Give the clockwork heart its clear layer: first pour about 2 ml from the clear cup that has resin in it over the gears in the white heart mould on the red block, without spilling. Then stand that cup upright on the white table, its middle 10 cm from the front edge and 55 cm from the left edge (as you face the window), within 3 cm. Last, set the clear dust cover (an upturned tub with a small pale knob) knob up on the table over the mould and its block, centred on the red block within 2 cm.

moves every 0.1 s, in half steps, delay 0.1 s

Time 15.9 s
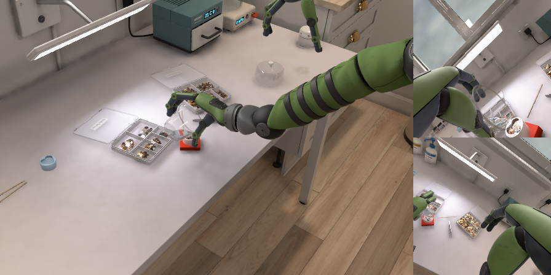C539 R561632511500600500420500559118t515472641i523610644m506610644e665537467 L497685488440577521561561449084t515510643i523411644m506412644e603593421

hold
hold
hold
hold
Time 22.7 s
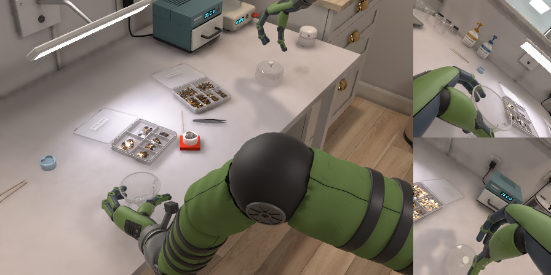C539 R563672581500600500419500559050t515508646i523573644m506573643e653586507 L477693433510535593599500489084t515510644i523411644m506412644e527592346

hold
hold
hold
hold
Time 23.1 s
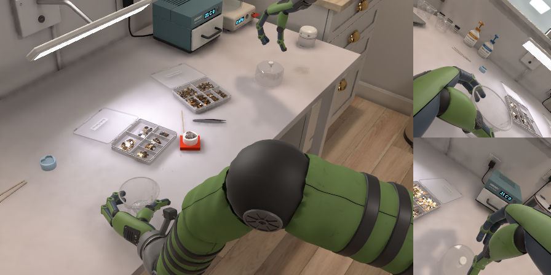C539 R563673582500600500420500559050t515508646i523573644m506573643e653588508 L476694432510535593599500489084t515510644i523411644m506412644e526594345

R501498498
hold
R502496497 L502498501
hold
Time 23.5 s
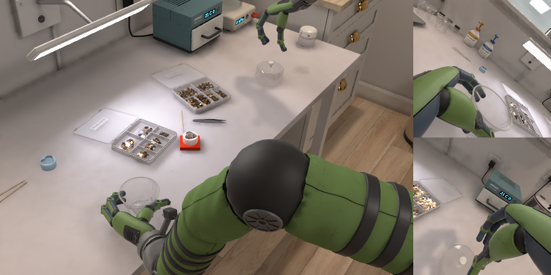C539 R563673582500600500420500559050t515508646i523573644m506573643e653588508 L476694432510535593599500489084t515510644i523411644m506412644e526594345

hold
hold
hold
hold
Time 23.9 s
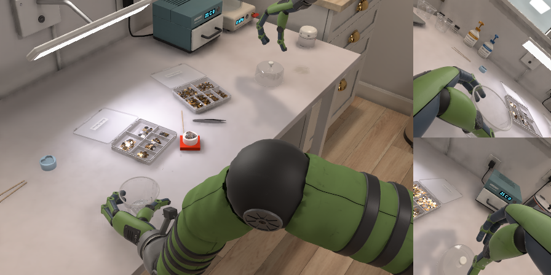C539 R563673582500600500420500559050t515508646i523573644m506573643e653587508 L476694432510535593599500489084t515510644i523411644m506412644e526594346

hold
hold
hold
hold
